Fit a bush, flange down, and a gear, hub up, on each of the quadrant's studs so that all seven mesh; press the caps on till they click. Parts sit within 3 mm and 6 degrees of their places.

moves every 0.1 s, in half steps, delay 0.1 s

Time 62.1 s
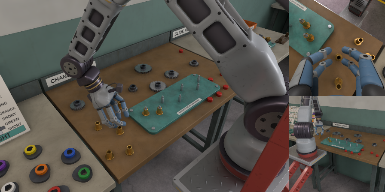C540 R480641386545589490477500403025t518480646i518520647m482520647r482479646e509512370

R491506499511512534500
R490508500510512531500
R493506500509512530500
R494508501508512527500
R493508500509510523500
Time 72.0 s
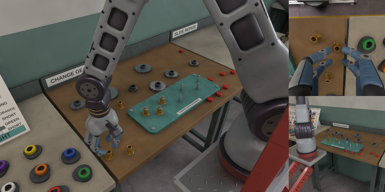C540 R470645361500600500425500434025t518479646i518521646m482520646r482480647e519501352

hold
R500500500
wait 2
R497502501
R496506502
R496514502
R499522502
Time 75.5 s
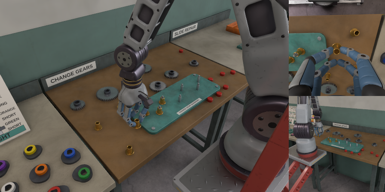C540 R495637386500600499425499434013t518486647i518515646m482508644r482494644e538492364

R577492579
R577494579
R577494579
R577496579
R577498579
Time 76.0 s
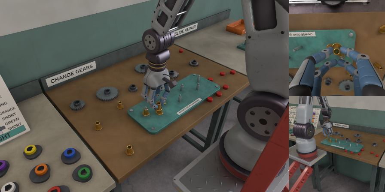C540 R515635406500600499425499434013t518486647i518515646m482508644r482494644e549490372

R575500578
R571502574
R561504563
R547506549503500499500
R530508530
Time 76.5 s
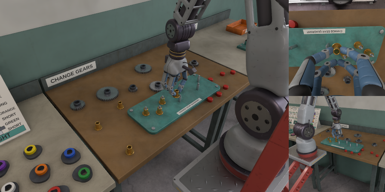C540 R533635424500600499425499434013t518486647i518515646m482508644r482494644e557491381

R517510518
R506508509
R501504503
hold
hold
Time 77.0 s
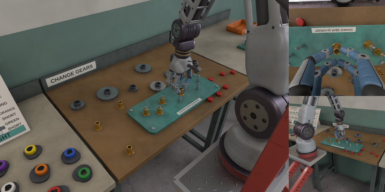C540 R537637429500600500425500434013t518486647i518515646m482508644r482494644e558493385

hold
R501502498
R499506497
R498510499
R500514500
R500516500
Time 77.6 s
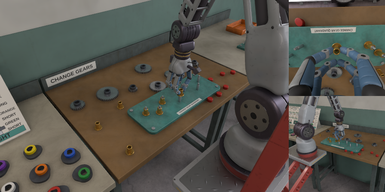C540 R537638429500600500425500434013t518486647i518515646m482508644r482494644e558493385

R500516500
R500518500
R500522500
R500526500
R500526500
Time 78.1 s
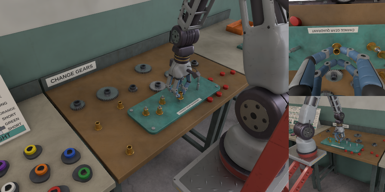C540 R537643429500600500425500434013t518486647i518515646m482508644r482494644e556495389

R500520500
R500514500
R500506500
hold
hold
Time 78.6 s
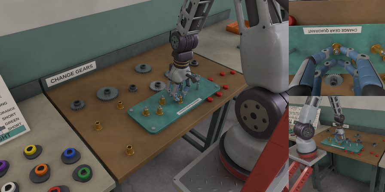C540 R537647429500600500425500434013t518486647i518515646m482508644r482494644e554498393

hold
Rt500503499i500496499m500499500
R500498500t500499500i500499500m500499500r500501500
Ri500501500m500501500r500499500
R500498500
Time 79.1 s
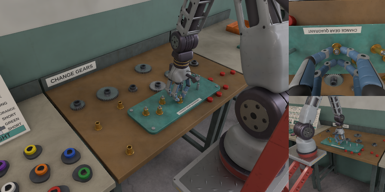C540 R537647429500600500425500434015t518484647i518515647m482508644r482494644e554498393

Rt500499500i500501500m500502500r500498500
Ri500501500m500502500r500498500
Rt500495500i500504500m500505501r500494501
R500498500t500496500i500505500m500508502r500491502
R500484500i500503500m500508502r500491502
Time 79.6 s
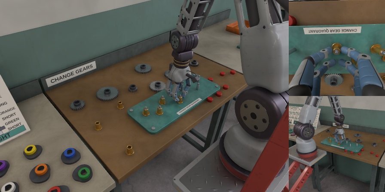C540 R537647429500600500425500434022t518481647i518519647m482512644r482489645e554498393

R500468500r500493502
R498462499m500504501
R496466495
R485472480r500498500
R471480461
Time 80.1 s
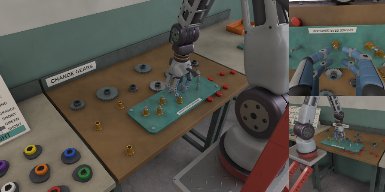C540 R537639428500600500425500434025t518479647i518521647m482520646r482481647e557494387

R452486439
R439490425
R433494416
R432496415
R433498414
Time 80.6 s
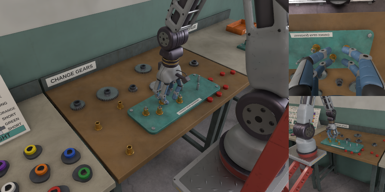C540 R523636411500600501425501434025t518479647i518521647m482520646r482480647e553491376

R432500415
R432502415
R432504415
R433506414
R432510415
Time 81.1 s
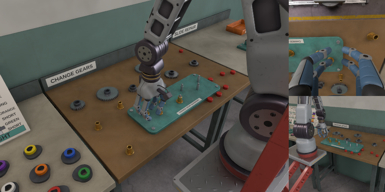C540 R506636389500600501425501434025t518479647i518521647m482520646r482479647e545490365

R433514416
R434516419497502501500
R442520429
R454524443
R471526464
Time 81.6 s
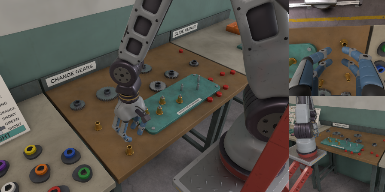C540 R490641369501600501424501435025t518479647i518521647m482520646r482479647e533493357

R485524480
R494516494
R498508499
hold
hold
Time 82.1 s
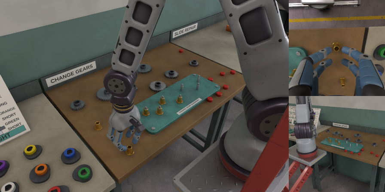C540 R487645365500600500424500435025t518479647i518521647m482520646r482479647e527496355

hold
R498510503
R498520503
R498526503
R499522502
R500516500
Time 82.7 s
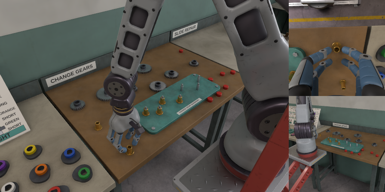C540 R487648366500600500424500434025t518479647i518521647m482520646r482479647e523498356

R500508500
hold
hold
hold
R500502500t500505500i500496500m500497500r500504500
R500504500t500506500i500494500m500495500r500505500
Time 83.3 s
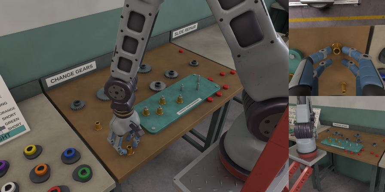C540 R487650366500600500424500434025t518479647i518521647m482520646r482479647e521500357

Rt500506500i500494500r500505500
Rt500506500i500494500m500495500r500505500
Rt500501499i500499499m500495500r500505500
Rt500503498i500495498m500498499r500502499
Rt500507497i500490496m500495497r500506497
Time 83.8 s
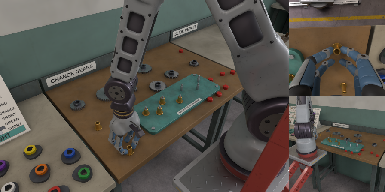C540 R487651366500600500424500434015t518485648i518516648m482513647r482486647e521500357

R500498500i500489496m500495497r500506497
R503484502
R509466511
R526454537m500499500
R541454561
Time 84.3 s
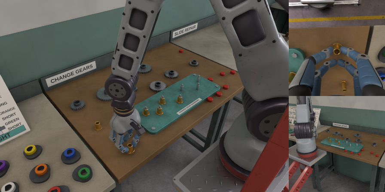C540 R487648367500600500424500435013t518486647i518515647m482508644r482493644e524498357

R553460579
R559468588
R562476595
R564480594
R564484594
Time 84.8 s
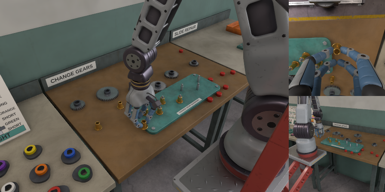C540 R500638386500600499424499435013t518486647i518515647m482508644r482493644e540492364

R564488594
R563490596
R563492596
R563494596
R564496594
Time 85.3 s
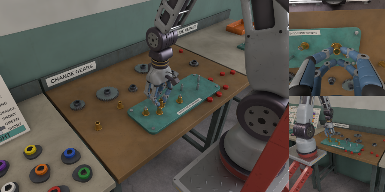C540 R517635410500600499424499435013t518486647i518515647m482508644r482493644e550491374

R563496596503498499500
R562498595
R561500592
R559502588
R551504575
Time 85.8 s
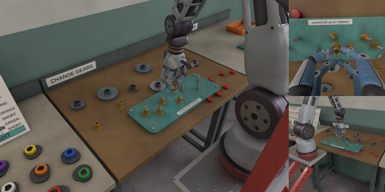C540 R533634434499600500425499434013t518486647i518515647m482508644r482493644e557494386

R539506560
R525508538
R514510522
R506508509
hold
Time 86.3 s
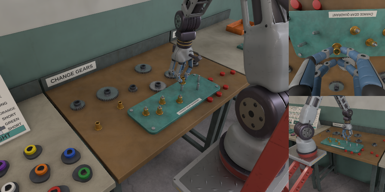C540 R542636448500600500425500434013t518486647i518515647m482508644r482493644e560497394

R500500500
hold
hold
R500504500
R500508500
R500514500
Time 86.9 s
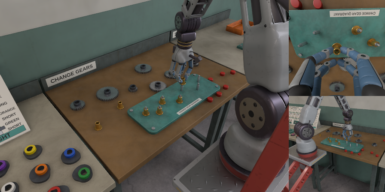C540 R542637448500600500425500434013t518486647i518515647m482508644r482493644e560498395

R500516500
R499516502
R500514500
R500518500
R500524500
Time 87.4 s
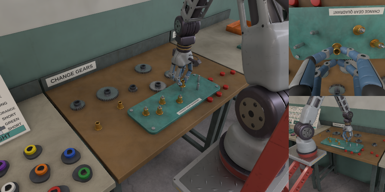C540 R542641448500600500425500434013t518486647i518515647m482508644r482493644e559499398

R500528500
R500526500
R502518501
R502512501
R500506500
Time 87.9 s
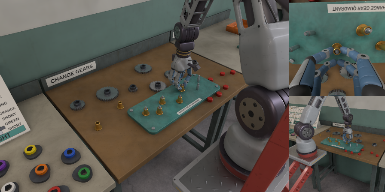C540 R542647448500600500425500434013t518486647i518515647m482508644r482493644e558502402

hold
hold
hold
R500498500t500503499i500495499
Rt500499500i500499500
R500498500i500501500m500501500r500499500
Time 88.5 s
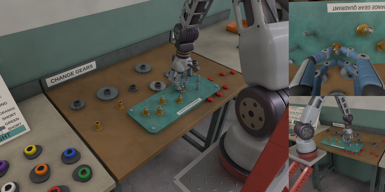C540 R542647449500600500425500434014t518486647i518515647m482508644r482493644e558503403

hold
Rt500499499i500501499m500502500r500498500
Rm500502500r500498500
Rt500495500i500505500m500506501r500494501
R500496500m500508502r500491502
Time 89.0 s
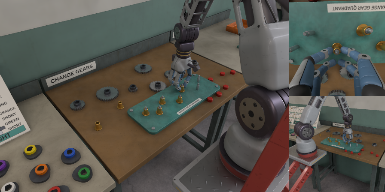C540 R542647448500600500425500434018t518484646i518517647m482510644r482491644e558503402

R500482500i500503500m500508502r500491502
R500466500m500506502
R499460497i500499500r500496501
R493464496
R473472482m500501500
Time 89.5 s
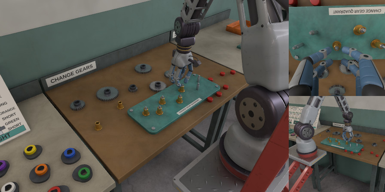C540 R542641448500600500425500434025t518479647i518521647m482519646r482481646e559500398

R449480468m500501500
R424488451
R408492443
R400492437
R400494437
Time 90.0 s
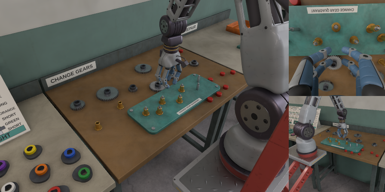C540 R525636438500600500425501434025t518479647i518520647m482520647r482480646e553497390

R400498437
R400500437
R399502434
R401502436
R400504437
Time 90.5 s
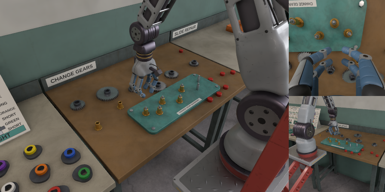C540 R500636421501600501425501434025t518479647i518520647m482520647r482480646e541497382

R400504437
R400506437
R401508436
R400512437
R402514438
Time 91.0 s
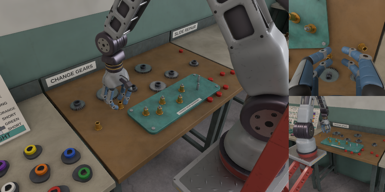C540 R474638405501600501425501434025t518479647i518520647m482520647r482480646e527501375

R414518445497500501500
R429522455
R451526469
R472524484
R490516493
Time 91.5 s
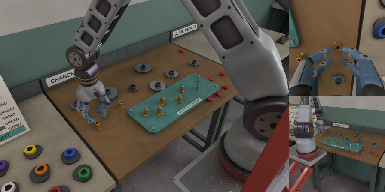C540 R456643393501600500425501434025t518479647i518520647m482520647r482480646e514508370

hold
R500502500
hold
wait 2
R501502503
R500506507
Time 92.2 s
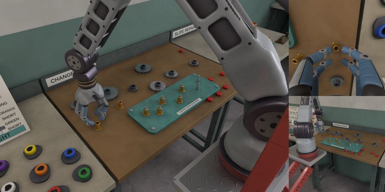C540 R455645393500600500425500434025t518479647i518520647m482520647r482480646e512510370

R500516507
R501524503
R500524500
R500520500
R500512500
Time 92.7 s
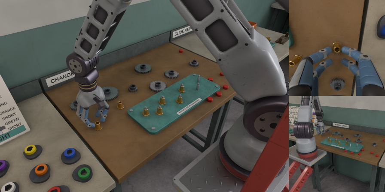C540 R455649394500600500425500434025t518479647i518520647m482520647r482480646e510512371

R500508500
hold
hold
hold
R499502497t500502500i500498500m500498500r500501500
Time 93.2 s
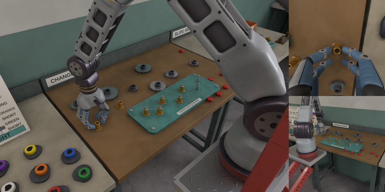C540 R455651394500600500425500434025t518479647i518520647m482520647r482480646e509513372

Rt500506500i500494500m500495500r500504500
R499502497
Rt500506500i500494500m500495500r500504500
Rt500501500i500498500m500495500r500504500
Ri500499499r500504500
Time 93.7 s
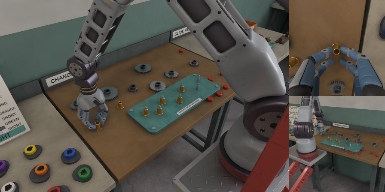C540 R455651394500600500425500434015t518485647i518516647m482515647r482484646e508513371

Rt500503499i500496499m500499500r500501500
R502498501t500507498i500491497m500495498r500505498
R506486502t500509497i500489496m500493497r500506497
R514470507i500489496
R537458520r500503499
